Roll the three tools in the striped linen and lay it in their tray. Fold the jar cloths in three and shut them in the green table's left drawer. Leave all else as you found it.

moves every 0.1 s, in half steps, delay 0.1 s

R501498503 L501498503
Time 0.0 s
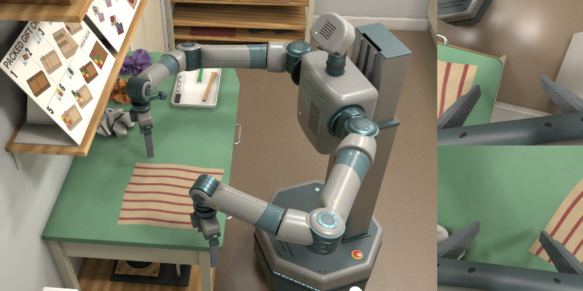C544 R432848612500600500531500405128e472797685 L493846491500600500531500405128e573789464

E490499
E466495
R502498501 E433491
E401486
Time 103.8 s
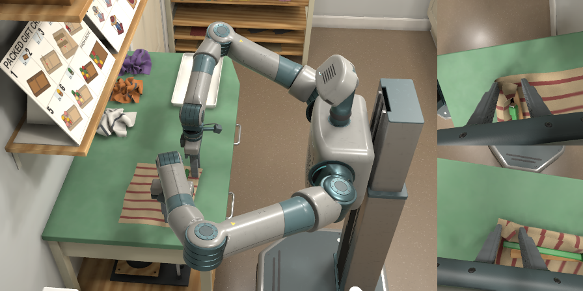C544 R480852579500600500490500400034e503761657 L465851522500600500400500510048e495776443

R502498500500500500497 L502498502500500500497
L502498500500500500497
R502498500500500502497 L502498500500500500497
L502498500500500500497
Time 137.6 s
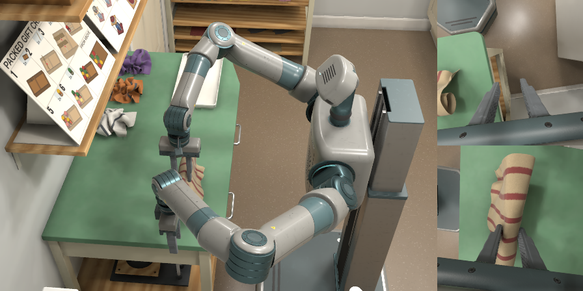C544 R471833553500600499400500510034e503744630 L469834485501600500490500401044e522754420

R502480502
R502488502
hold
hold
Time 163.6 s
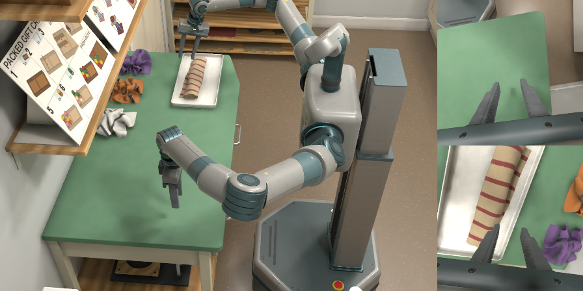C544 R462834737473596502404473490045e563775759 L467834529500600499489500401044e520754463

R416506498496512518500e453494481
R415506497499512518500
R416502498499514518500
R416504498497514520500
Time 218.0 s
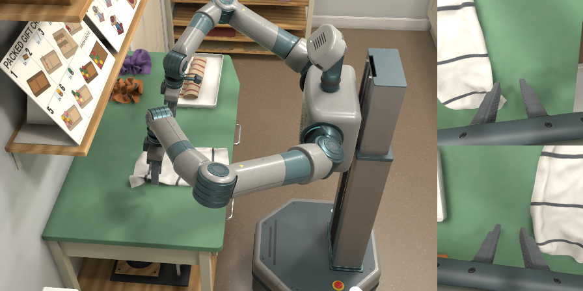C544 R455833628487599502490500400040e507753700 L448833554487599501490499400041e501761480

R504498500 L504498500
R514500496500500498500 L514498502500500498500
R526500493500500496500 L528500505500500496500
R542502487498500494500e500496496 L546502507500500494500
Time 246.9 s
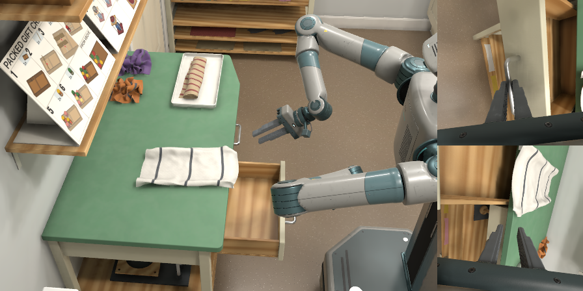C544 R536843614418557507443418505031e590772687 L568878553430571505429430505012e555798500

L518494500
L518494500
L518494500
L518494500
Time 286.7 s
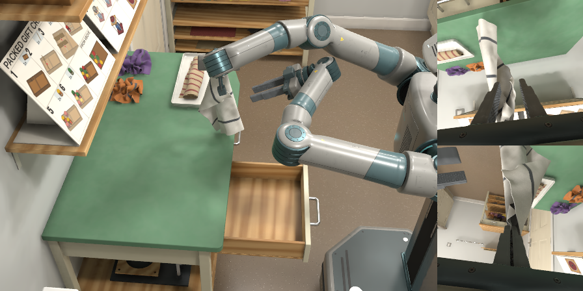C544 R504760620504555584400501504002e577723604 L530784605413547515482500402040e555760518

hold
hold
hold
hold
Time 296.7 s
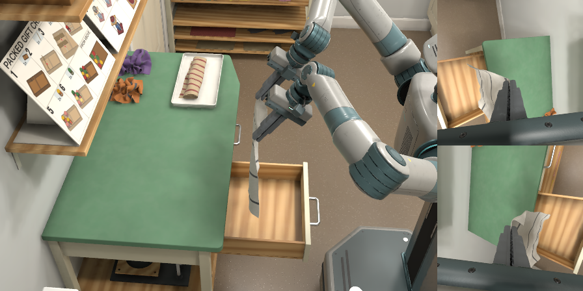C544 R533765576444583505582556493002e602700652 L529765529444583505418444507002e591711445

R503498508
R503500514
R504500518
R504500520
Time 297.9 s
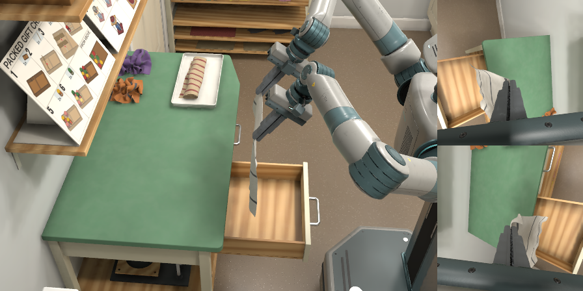C544 R534765583444583504582556493002e604702658 L529765529444583505418444507002e591711445

hold
hold
R503500510
R503500512
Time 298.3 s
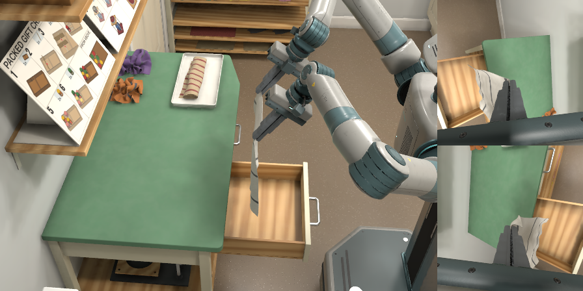C544 R534765584444583504582556493002e604702659 L529765529444583505418444507002e591711445

R503500516
R504500518
R504500520
R504500520
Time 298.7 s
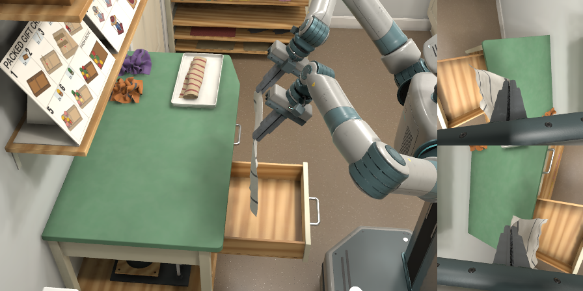C544 R534765585444583504582556493002e605702660 L529765529444583505418444507002e591711445

R504500520
R504500520500502502500
R504500520
R503498516
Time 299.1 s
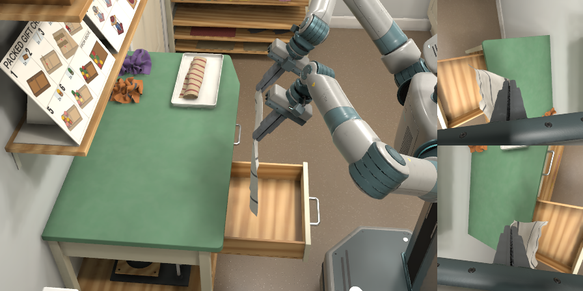C544 R534765588443582504582557493002e606703663 L529765529444583505418444507002e591711445

hold
hold
hold
hold
R503500506502500500490
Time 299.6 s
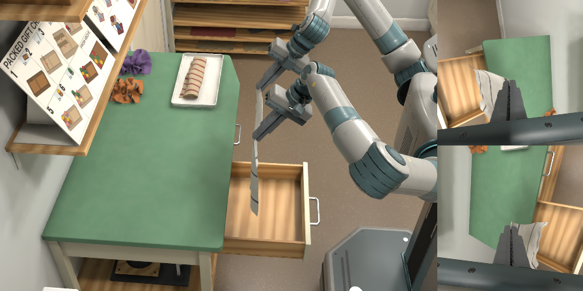C544 R534765589443582504582557493002e606703664 L529765529444583505418444507002e591711445

hold
R504504506502500496500 L504504496498500498500
R506508503501502492500 L506510496497500494500
R510514501501502488500 L510518495499500488500
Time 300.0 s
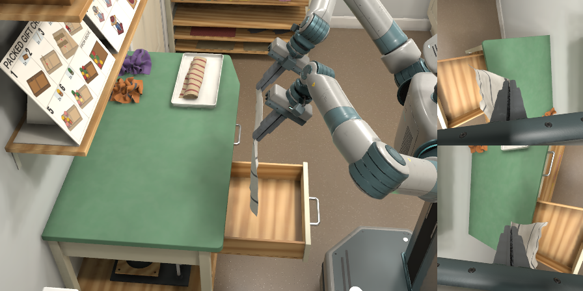C544 R535766589443582503582557493002e606704664 L529765529444583505418444507002e591711445

R512520501501502484500 L511524493499500484500
R514526499500500480500 L515532493498500478500
R518530496500500476500e477512488 L517538492498500474500
R520534496500502472500e475514486 L519540492498498472500
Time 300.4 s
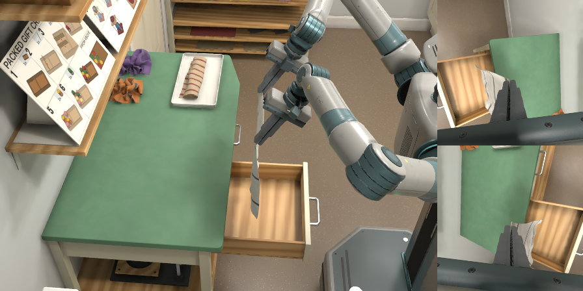C544 R536769588451587503587549493002e604705664 L531769529452587504413451508002e589713445

R520534496500502472500e473516486 L519542492496498472500
R520534496499500470500e471522486 L521540492496500472500
R520532496500500472500 L521540492498500472500
R520532496500500472500 L521540492498500472500
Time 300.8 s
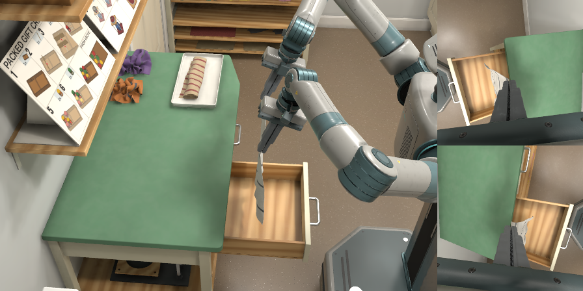C544 R539775587466594502594534492002e600708661 L534777528467594502406467508002e585716447

R520532494500500472500 L519540492498500472500
R522532494500500472500 L520540494498500472500e477520514
R520532496498500472500 L520540494498500472500
R520526496498500474500 L520536494496498474500
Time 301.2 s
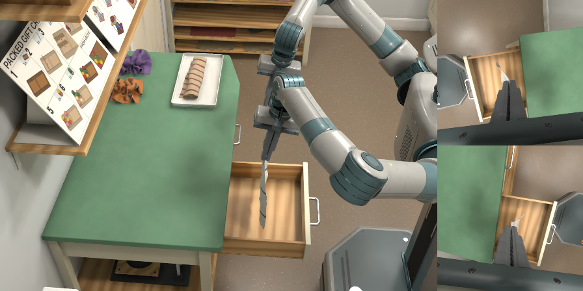C544 R542781586483599502598517492002e595712659 L537784527484599502402484509002e581720448

R518522496498500478500 L518530494496500478500
R514516497501500484500 L514520497499500484500
R512512497499500488500 L512516497499500488500
hold
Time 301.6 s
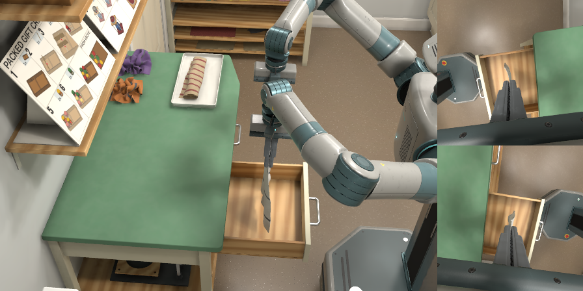C544 R545786585497600500600503492002e591716658 L540790526498600500400498509002e578723449

R506502501500500496500
hold
hold
R502498500
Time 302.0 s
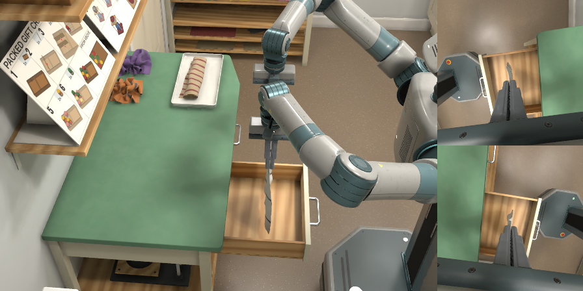C544 R545787585500600500600500492002e590717657 L541791526501600500400501508002e578724450

hold
hold
R502498502
hold
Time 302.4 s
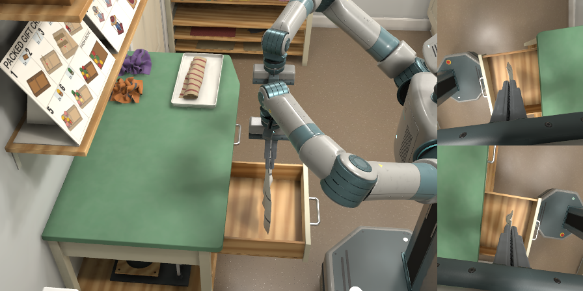C544 R545787585501600500600499492002e590717657 L540791526501600500400501508002e578724450

hold
hold
hold
hold
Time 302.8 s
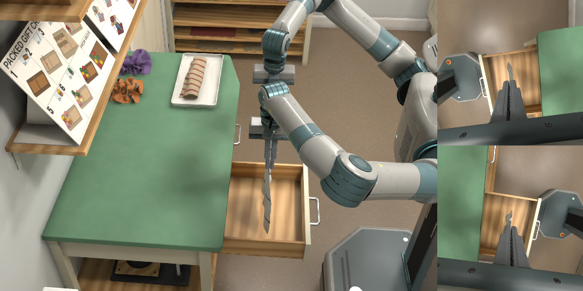C544 R545787585501600500600499492002e590717657 L540791526501600500400501508002e578724450

hold
hold
hold
hold
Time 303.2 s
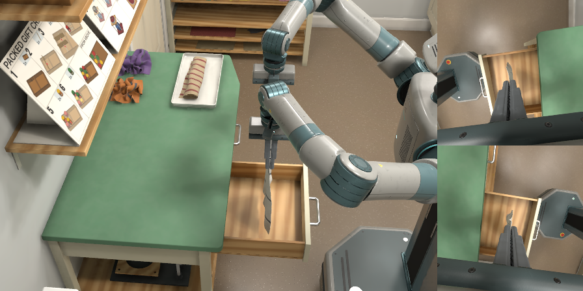C544 R545787585501600500600499492002e590717657 L540791526501600500400501508002e578724450

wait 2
R506500501 L506500499
R510502501 L510502499
R516504501 L516504499
R522506500 L522506498
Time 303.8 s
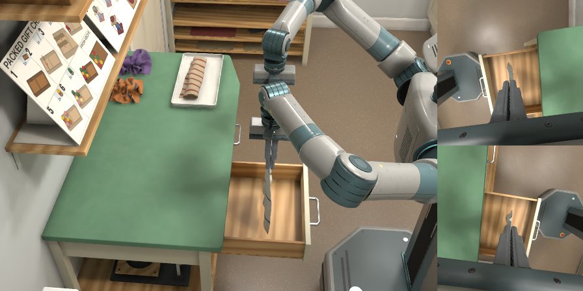C544 R546787585501600500600499492002e590717658 L541791526501600500400501508002e578724449

R526508498e504496504 L528508498
R532512497 L532510497
R536514497 L536512497
R542516498 L540516499
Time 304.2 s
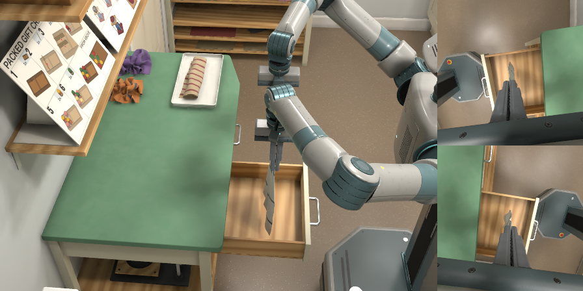C544 R550789584500600500600500492002e591716659 L545793525500600500400500508002e579724448

R544516498 L544516498e507500489
R544516498 L544516498
R544516498 L544516496
R542516496 L544516496
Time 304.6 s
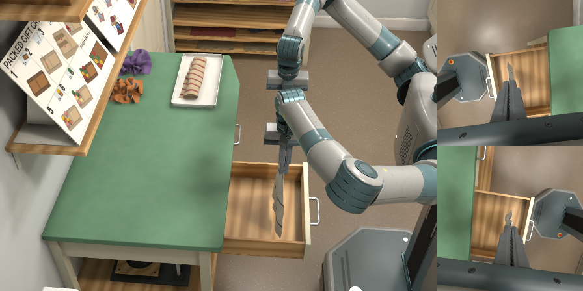C544 R557792584500600500600500492002e592716661 L552796525500600500400500508002e580724445

R538518497e504496504 L540518497500500500500
R530520497500500500500e502498502 L530520499
R506518499 L506520501
R482518504 L482518504
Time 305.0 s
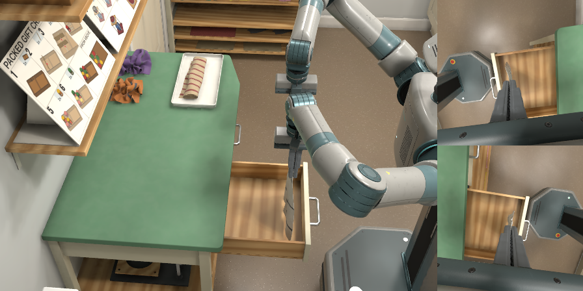C544 R564796583500600500600500492002e593715662 L559800524500600500400500508002e581725443

R464516505 L464516503
R458516506 L458516504
R460516503 L458516504e485510513
R460516503 L462514503
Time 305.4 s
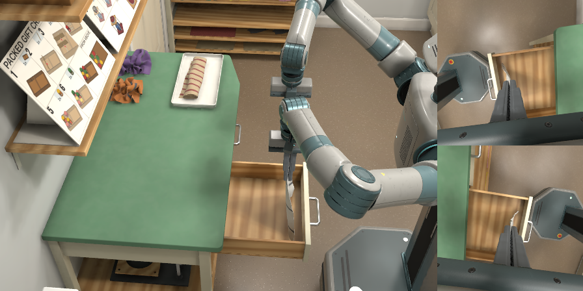C544 R559799583501600500600499492002e591719661 L554804525501600500400501508002e579728444

R462516503 L462516503
R462518505 L462518503
R462522505e483518489 L462522503
R464524505 L464522503
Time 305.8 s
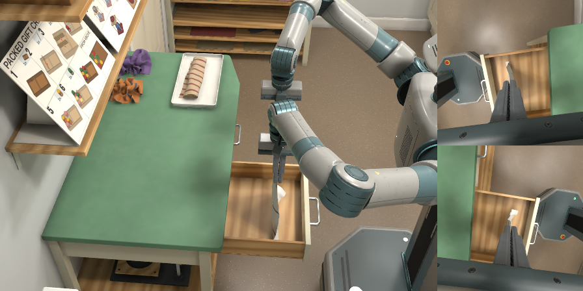C544 R551802584500600500600500492002e587722660 L546807525501600500400501508002e576730447

R464524503 L464524503
R466524503 L466524503
R466526503 L466526503
R468528505 L468530503
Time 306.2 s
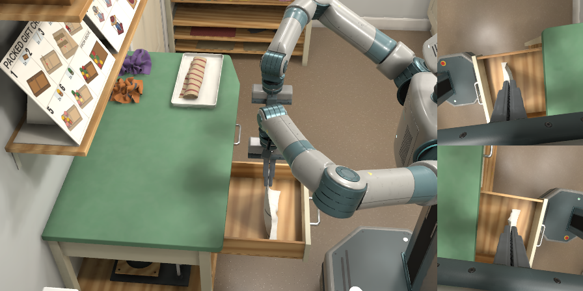C544 R544807585500600500600500492002e585726658 L539811526501600500400501508002e573733449

R470530505 L470530503
R472532504 L472532502
R474534502 L474532502e485518515
R474534502e483522487 L474534502
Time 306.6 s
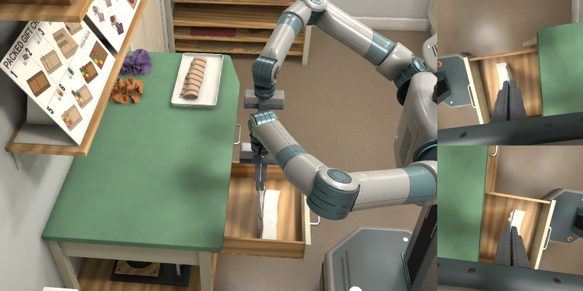C544 R538813585501600500600499492002e582730657 L533817526501600500400501508002e570737451

R474534502 L474534502
R474532502 L474534502
R474534504 L474534502
R474534504 L474532502
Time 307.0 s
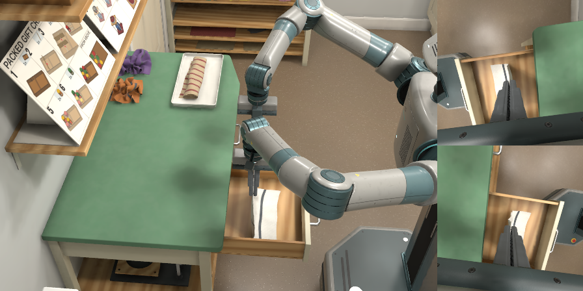C544 R533819585500600500600500492002e579734655 L528824527501600500400501508002e568740453

R474530504 L474528502
R478526504 L480526502
R482522502 L482522502
R488518501 L486518501
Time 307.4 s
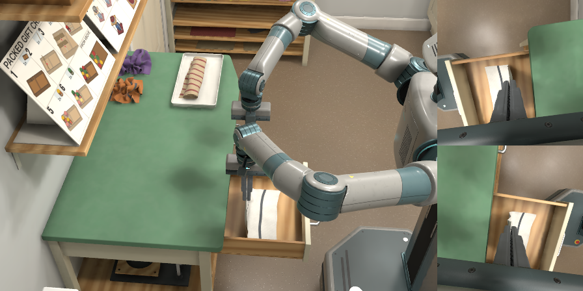C544 R528825586501600500600499492002e576739654 L523830527501600500400501508002e565744455

R492514501 L490514501
R494508503 L494508501
R496504502 L498504502
R500500502
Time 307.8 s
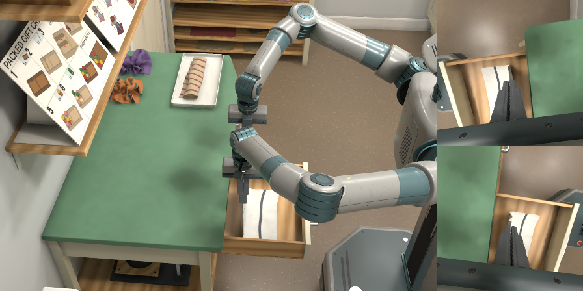C544 R526828586500600500600500492002e575741653 L521833527500600500400500508002e564747456

hold
hold
hold
hold
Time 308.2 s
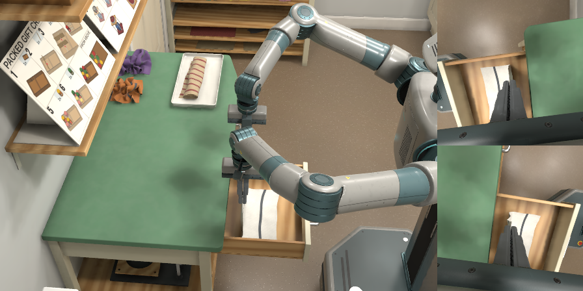C544 R525829586500600500600500492002e575741653 L521833527500600500400500508002e564747457

hold
R508500499 L508500499
R514502499 L514502499
R522506498e502498502 L522506498
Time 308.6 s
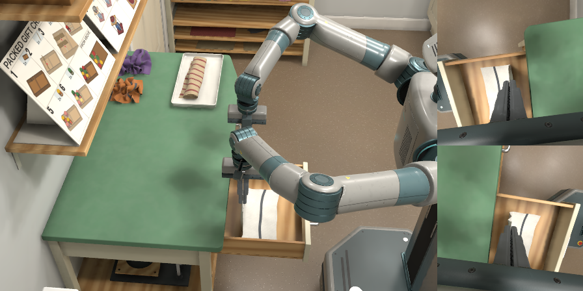C544 R526829586500600500600500492002e575741653 L521833527500600500400500508002e564747457

R530508499e504494504 L530508497
R538512497 L538512497
R544514496 L542514496e505502488
R546518496 L546518496e505500490
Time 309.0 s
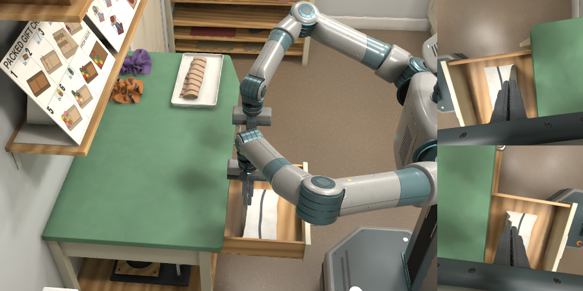C544 R530830586500600500600500492002e576740654 L526835527500600500400500508002e565747454

R546522498 L546520498
R544524498 L544524498
R544526498 L542526496
R542530496 L542530496
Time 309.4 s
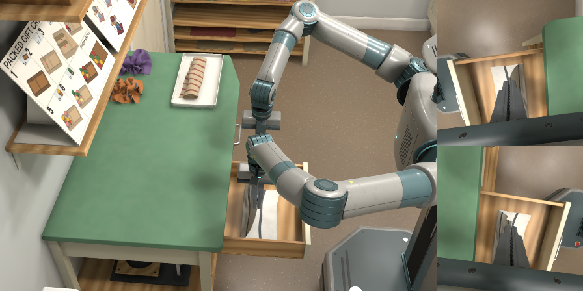C544 R538834585500600500600500492002e577740656 L533839526500600500400500508002e566747452

R542532496 L542530496
R540532497 L540532497
R538532499 L540532497
R538532499e496510500 L538532499
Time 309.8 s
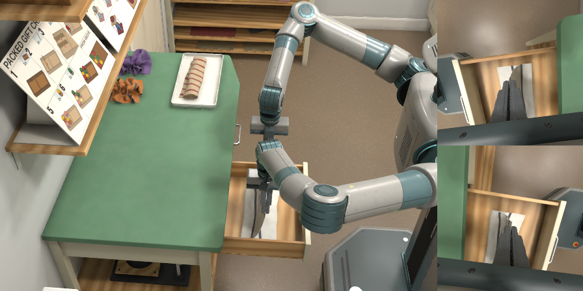C544 R545840584500600500600500492002e577742657 L540845526500600500400500508002e566750450

R538532499 L538532499
R538532497 L538532497e498512498
R538532497 L540532497
R540532497 L538532497
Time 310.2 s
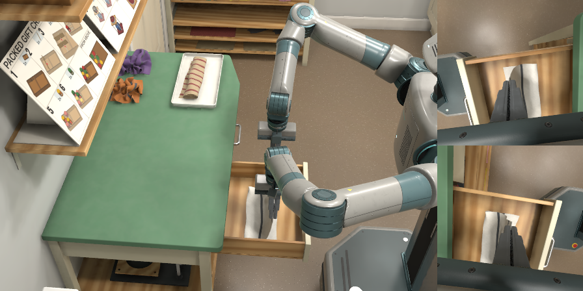C544 R552846584500600500600500492002e576744657 L547851525500600500400500508002e566752449

R540532499 L538532499
R538534499 L538532497
R538532499 L538532497
R538532497 L540532497
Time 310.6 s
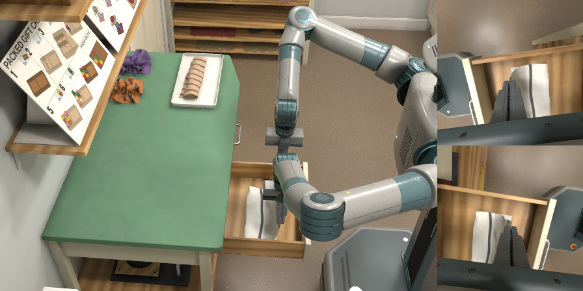C544 R558853583500600500600500492002e575747657 L553857525500600499400500508002e566755448

R538532497e491516493 L538532499
R534528497e491516491 L534528499
R530524499e494514495 L530524499
R524518500e496514496 L524518498
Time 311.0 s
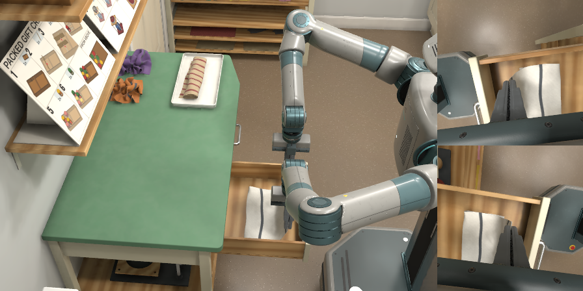C544 R565859583500600500600500492002e574749656 L560863524500600499400500508002e565759448

R518514500e498508498 L516512499
R510506499e498506498 L510506499
hold
hold
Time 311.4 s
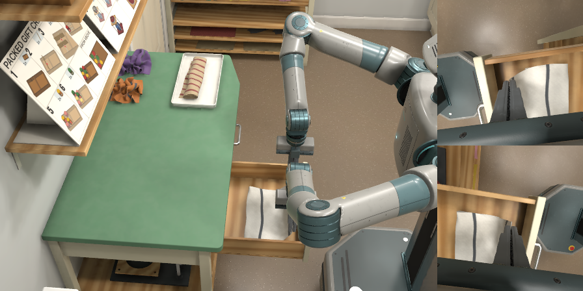C544 R568862582500600500600500492002e573751655 L563866524500600499400500508002e565761448

hold
R496500502 L496500502
R490502503 L490502503
R482504504 L482504504
